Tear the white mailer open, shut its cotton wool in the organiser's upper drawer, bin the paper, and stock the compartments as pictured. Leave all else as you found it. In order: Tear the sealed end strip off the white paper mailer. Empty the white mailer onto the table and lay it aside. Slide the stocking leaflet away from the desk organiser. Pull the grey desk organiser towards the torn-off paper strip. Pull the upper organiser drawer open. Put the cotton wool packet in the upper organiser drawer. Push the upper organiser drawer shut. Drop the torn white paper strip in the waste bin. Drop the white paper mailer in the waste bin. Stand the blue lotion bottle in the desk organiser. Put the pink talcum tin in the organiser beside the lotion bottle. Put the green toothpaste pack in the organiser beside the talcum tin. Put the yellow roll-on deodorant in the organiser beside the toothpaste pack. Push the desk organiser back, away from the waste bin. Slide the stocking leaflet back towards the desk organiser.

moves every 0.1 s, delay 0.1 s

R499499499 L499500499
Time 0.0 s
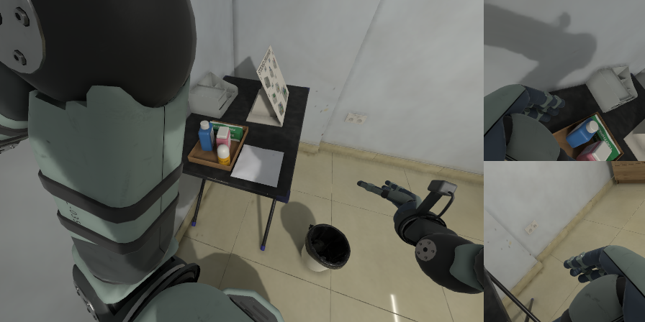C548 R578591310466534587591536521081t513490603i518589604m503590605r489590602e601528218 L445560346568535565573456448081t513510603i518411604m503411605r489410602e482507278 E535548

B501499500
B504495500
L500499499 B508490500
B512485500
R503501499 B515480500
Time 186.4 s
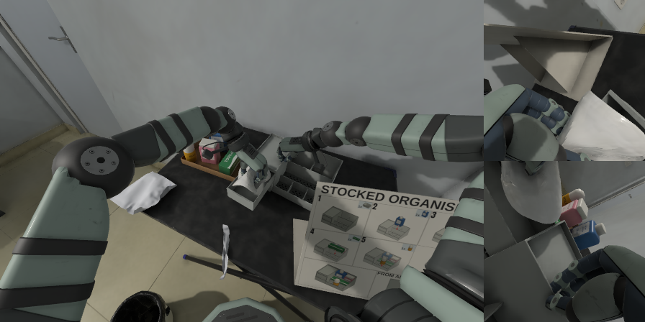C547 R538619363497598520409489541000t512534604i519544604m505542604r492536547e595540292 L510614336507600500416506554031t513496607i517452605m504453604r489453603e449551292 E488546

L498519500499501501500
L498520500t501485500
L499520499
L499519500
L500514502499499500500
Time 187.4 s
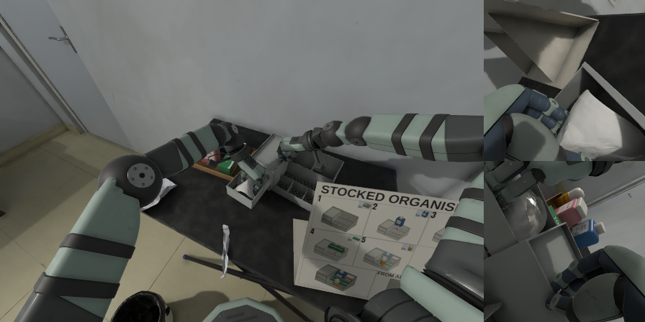C547 R538619363498598521409489541000t512533604i519544604m505542604r492536547e595540292 L511628340505600498417505555030t514496607i518452605m504453604r489453603e455563295 E488546

hold
hold
hold
hold
hold
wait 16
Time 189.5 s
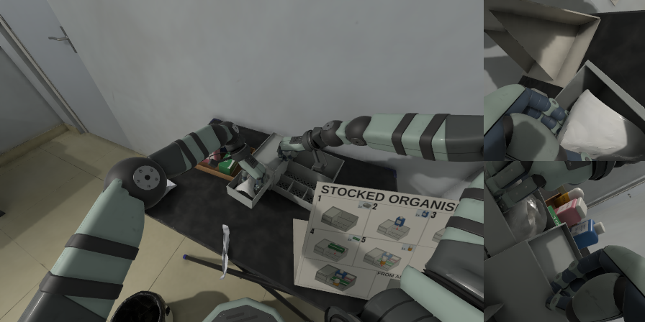C547 R538619363498598521409489541000t512533604i520544605m505542604r492536547e595540292 L511629340505600498417505555030t514496607i518452605m504453604r489454603e456564295 E488546

hold
hold
hold
hold
hold
hold
hold
hold
hold
hold
hold
hold
hold
hold
Rt502528485i500495499m499484489
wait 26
Rt502529484i499496498m499485490
hold
hold
hold
hold
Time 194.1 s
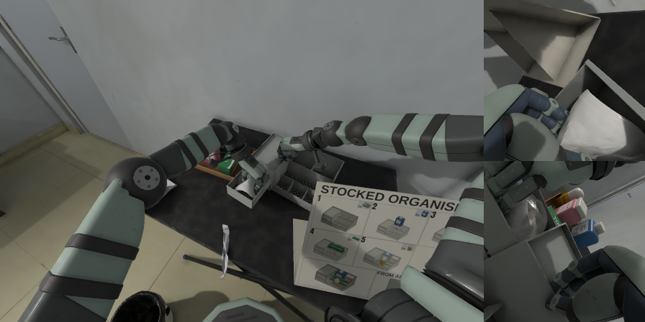C547 R538619363497598521409489541000t512533604i520544605m505541604r492536547e595540292 L511629340505600498417505555030t514496607i518452605m504453604r489454603e456564295 E488546

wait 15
Rt502525487i499497499m499486491 Li499509497m500502499r500501499
Rt501520491m499489493 Lt499490500i499499500m500493501r500493501
Rt500517493i500498499m499490494 Lt498496498i500483501m500480501r500481501
Rt500515494m499492495 Lt498499498i500480500m500477500r501479500
Rt500514495i500499500m499493496 Lt498500498i500481498m500482499
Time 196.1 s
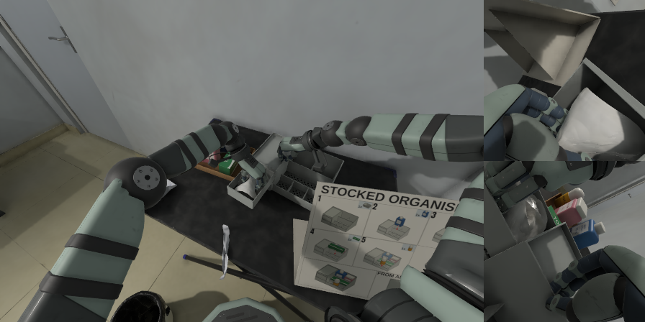C547 R538619363498598520409489541000t511533604i520544604m506542604r492536547e595540292 L511629340505600498417505555039t515495606i518443606m504445606r489445604e456564294 E488546

Rt500513495i500501501m499495497 Li500486498m499486499r500491499
Rt500513495m501496498 Lt497503499m499485499r500493499
Rt501512496 Lt496504499i500499500m499485499
Li500503501m500486499
Lt494507500i500504501m500487499
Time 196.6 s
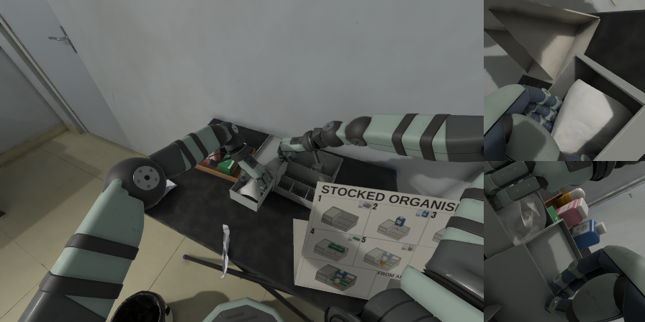C547 R538619363498598520409490541000t511531604i519543604m505542604r492536547e595540292 L511629340505600498416506555052t515491604i518423604m503430605r490427603e456564295 E488546

Rt501512496 Lt494508500m500487499
Lt493509500m500487499
Lt493510499i500503500
Rt502512496 Lt493511499m501487499
Rm499496498 Lt493511498
Lt492512498i500503500
Lt492513498
L501499498t492514498i500504501m501487498
L500499499t492515498
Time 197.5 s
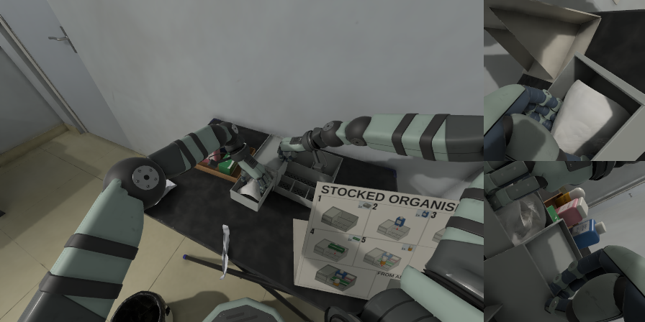C547 R538619363498598520409490541000t511531605i519543604m505542604r492536547e595540292 L511629340505600498416506554052t514491605i518426605m503427605r490426602e456564295 E488546

Lt492516497
L499499500t493516497i500501500m501487498
Lt498504500i500502500m500498500r500503500
L499498500t500498500i500504500m500501500r500506500
L499498500t500496500m500502500
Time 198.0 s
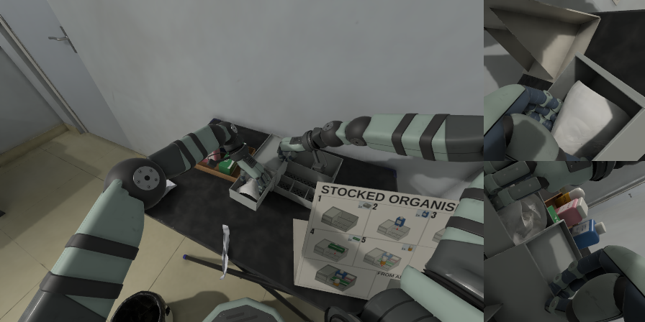C547 R538619363498598520409489541000t511531605i519543604m505542604r492536547e595540292 L510629341506600498416506554052t513491605i518426606m503429605r490426602e456564295 E488546

Rt503511496m500496498 L498499500t500497500
Lt499499500m500502500r500503500
L498500500r500504500
L498500500t499500500
L499497499t499501500
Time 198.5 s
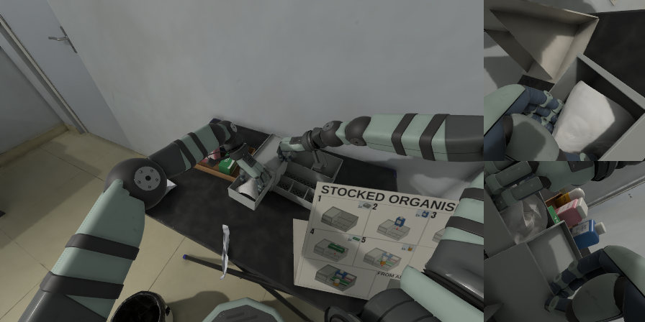C547 R538619363498598520409489541000t512532604i519544605m506542605r492536547e595540292 L510629341505600498417505555048t514490605i518428606m503431605r490433602e456564295 E488546

L499488499
L499480499
L499477498t499504499i500498499m500495500r500492500
L499477498m500494500r500491500
L498478497500499499500i500497500
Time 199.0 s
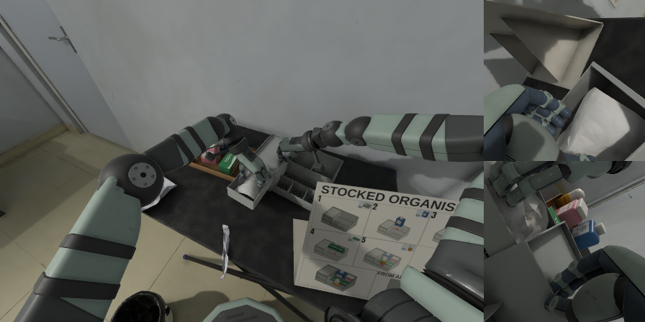C547 R538619363497598520409489541000t512532604i520544605m506542605r492536547e595540292 L509622341505600499417505555049t513491605i518429606m503431605r490433603e455560294 E488546

L496481496500496498500t500502500m500498500
L491488493500491495500
L488494489500487493500
L486496486501485492500e449494494
L485498486501484491500
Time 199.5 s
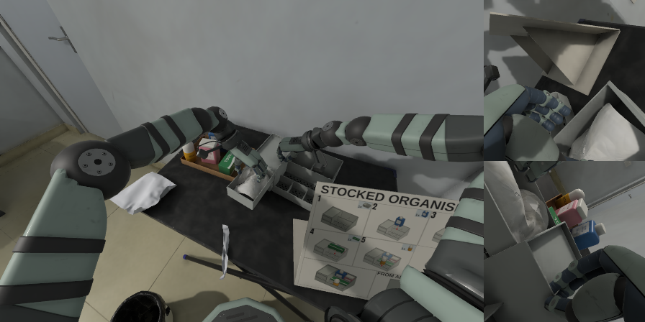C547 R538619363497598520409489541000t512532604i520544605m506542605r492536547e595540292 L506614339512599500411510545056t513495604i518426606m503426605r490426602e443552292 E488546

L485498486501484491500
L486498485500484491500
L486498485500484491500
L486499486501484491500
L486499486501484491500
